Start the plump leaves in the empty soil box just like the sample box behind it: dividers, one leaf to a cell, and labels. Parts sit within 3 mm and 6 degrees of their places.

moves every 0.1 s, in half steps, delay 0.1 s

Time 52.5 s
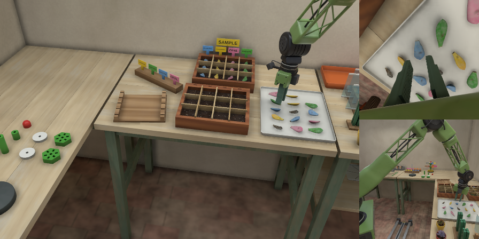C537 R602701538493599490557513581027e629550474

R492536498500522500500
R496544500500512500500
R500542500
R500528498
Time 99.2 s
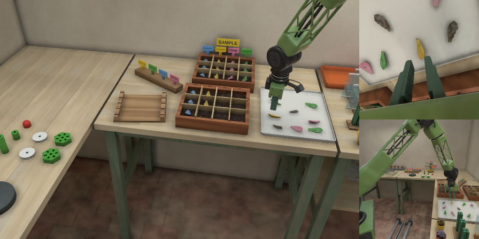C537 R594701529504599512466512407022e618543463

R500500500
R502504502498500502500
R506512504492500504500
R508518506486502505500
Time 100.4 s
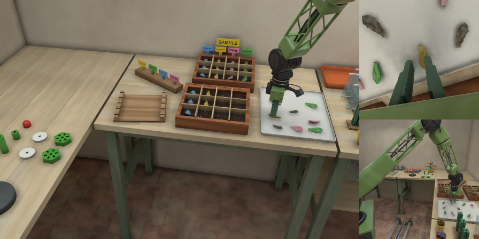C537 R595710531500600500465500406022e620550471

R498504494
R498506494
R496506494
R498506496
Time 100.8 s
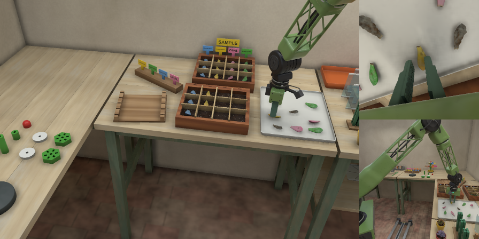C537 R595711529500600501465500406022e619551471

R500506498
R500502498
hold
hold
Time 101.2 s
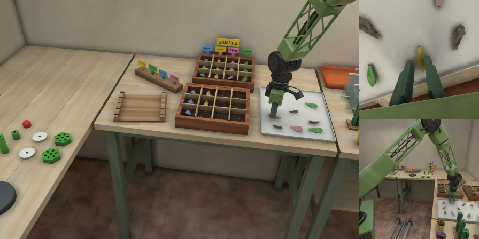C537 R594712529500600501465500406022e619551471

hold
R500496500
R500490500
R500478500
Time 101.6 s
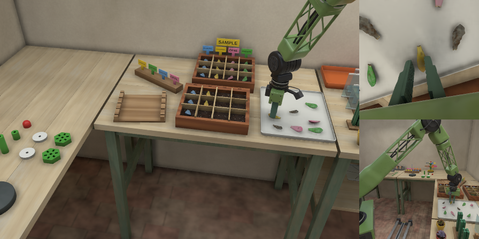C537 R594711529500600500465500406022e619551471

R500470500
R500472500
hold
hold
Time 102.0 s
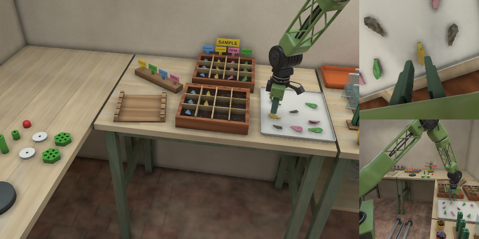C537 R594706529500600501465501406022e620547468

hold
hold
R500504500508510496500
R498510498517520491500
R494514496519520491500
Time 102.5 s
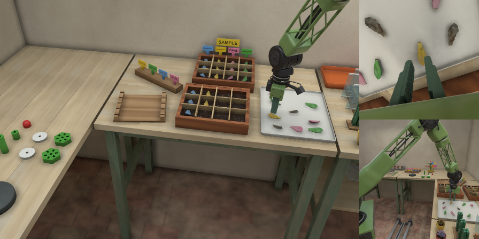C537 R595706529501600503462503408022e619547468

R496520498512512495500
R500526500
R500522500
R500516500
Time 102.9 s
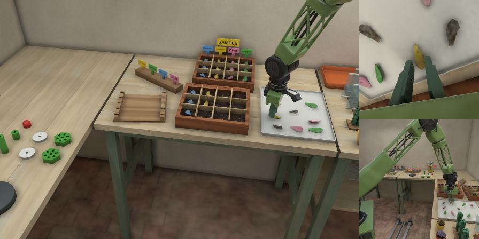C537 R594710528506599511454513412022e615548467

R500510500
R500508500500500500497
hold
hold
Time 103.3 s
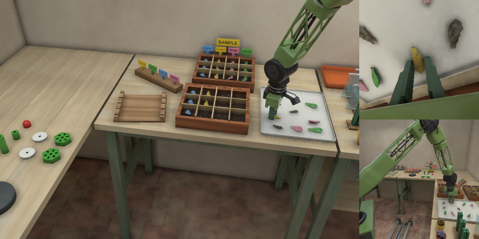C537 R594713528506599511454513412021e615550468

hold
hold
hold
hold
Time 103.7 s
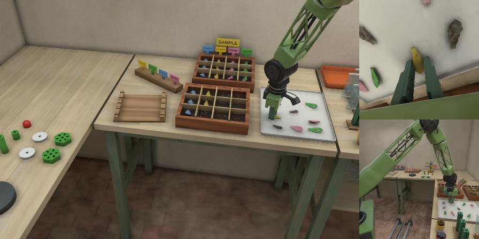C537 R594713528506599511454513412019e615550469

hold
R500502500500500500497
hold
R500498500
R500478500
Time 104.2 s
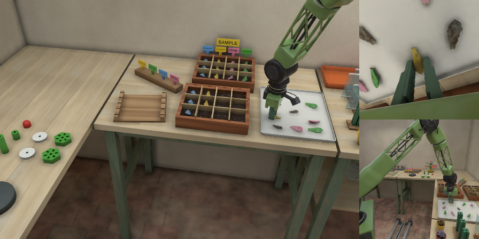C537 R594713528506599511454513412017e614550469

R498452500500498500500
R486422499500490500500
R470412498500478500500
R450438493498462500500
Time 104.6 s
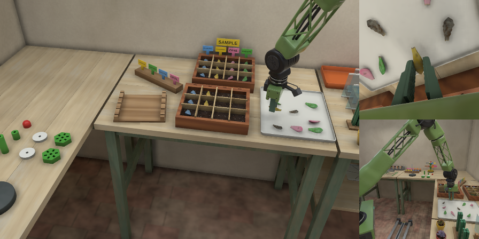C537 R592701528505599511458513410017e616544463

R434476490498450500500
R426498490498444500500
R425498488498442500500
R426500490498442500500
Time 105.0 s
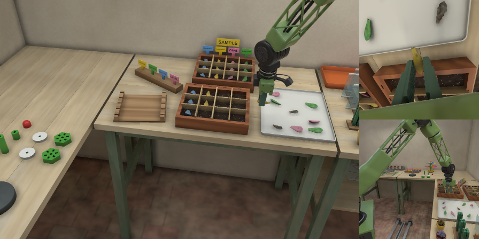C537 R578695526501599512494512401017e612541457

R426504490498442500500
R427500488498444502500
R425500488498444502500
R426500490498442500500
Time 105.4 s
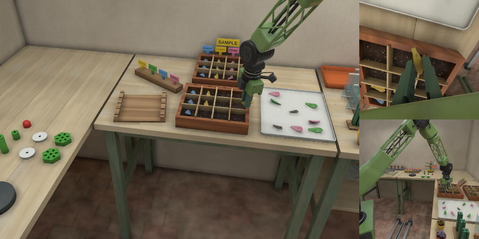C537 R562695523497599509535510407017e604543455

R427500488498442498500
R429500488498444500500
R429502488498444500500
R428502490498442500500
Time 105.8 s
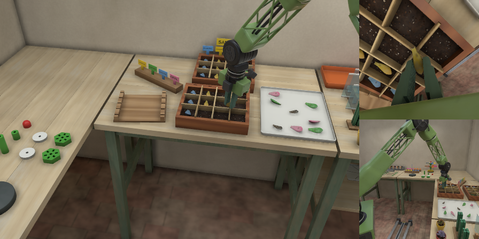C537 R546695521494600506571508430017e596546454

R427500488498442498500
R429500488500444498500
R433500488500448500500
R448500491500458500500
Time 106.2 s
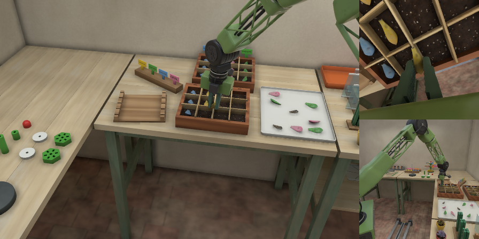C537 R531696518494600503594507466017e588551453

R464498494500472500500
R482500497500486500500
hold
hold
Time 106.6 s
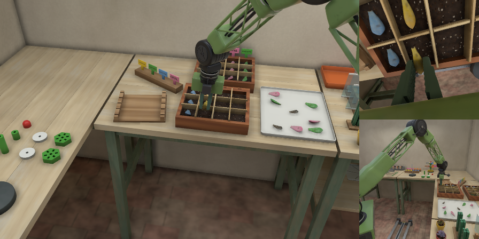C537 R524695517494600501598506483017e583553452

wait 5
R502502500
hold
R500500500
hold
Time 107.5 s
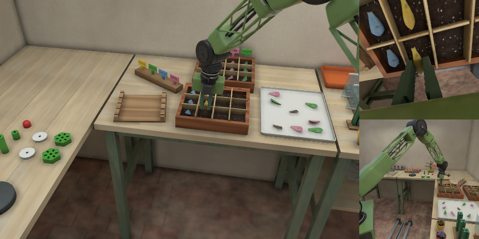C537 R525696517494600502598507483017e583553452

R500508500
R500522500498498500500
R500534500
R500536500
R500530500
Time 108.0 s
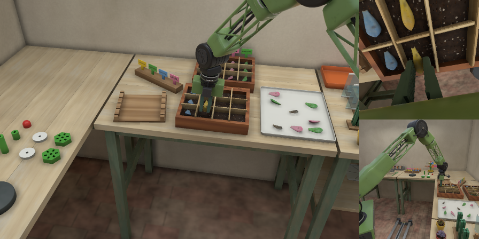C537 R525700517494600501598506484017e582556454

R500524500
R500516500
R500508500
R500504500
